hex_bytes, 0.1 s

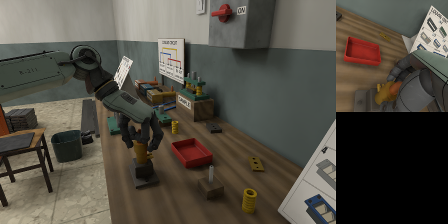R -87 287 510, 0 100 1, 98 0 -20, 45, tips 20 24 149, 31 88 150, 8 88 149, -13 48 79. Camera 396, -1 35 94, 100 3 0

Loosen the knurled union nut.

7F98018017F5809A009C2800800800800800800800800800800800800
